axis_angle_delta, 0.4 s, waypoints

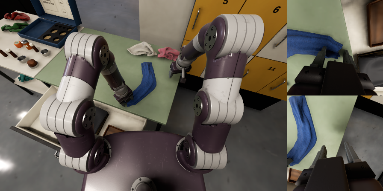R 498 -195 260, 27 0 -96, 13 -99 4, 60. L 380 101 148, 9 -10 -99, -63 76 -13, 57. Base. Head 0 60. Camera 9 0 863, 50 0 -87, 0 -100 0

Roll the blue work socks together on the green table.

right position: 0.0 -0.1 0.0
left position: 0.3 0.0 -0.7
